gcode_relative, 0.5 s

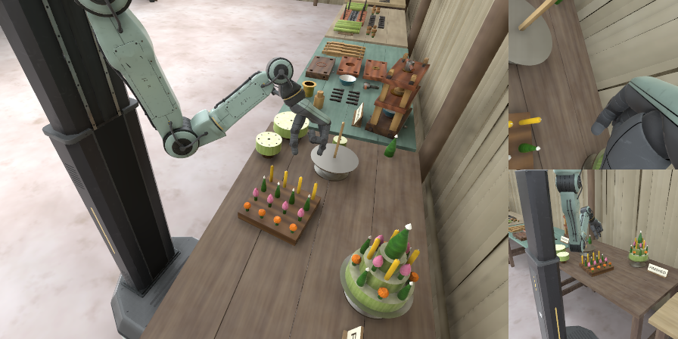R 479 280 284, 16 -38 -91, 79 60 -11, 42, tips 20 13 149, 20 95 150, 8 53 89, -13 48 79. Base. Camera 667 -457 847, -34 67 -66, 88 48 2

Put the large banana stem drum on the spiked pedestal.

G91 G1 X-65.3 Y75.5 Z-0.5 A-18.4 B0.5 C27.5 S42.8
M100 (thumb) 0.0 -7.9 0.1
M100 (index) -0.1 12.2 0.6
M100 (middle) 0.0 0.1 2.8
M100 (ring) 0.0 1.0 2.8
